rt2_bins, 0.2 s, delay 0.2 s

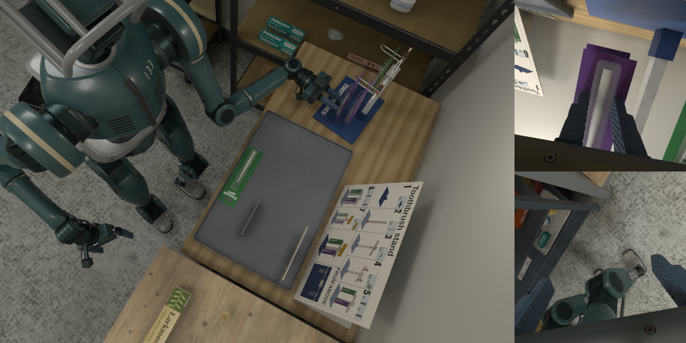R 165 -310 756, 26 19 -94, -45 -84 -30, 110. L 475 518 957, 100 2 -9, -2 100 1, 25. Base. Camera 596 -206 2002, -16 31 -94, 78 62 7

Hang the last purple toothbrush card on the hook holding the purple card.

0 128 128 128 128 128 128 0 132 128 127 128 128 128 202 128 128 128
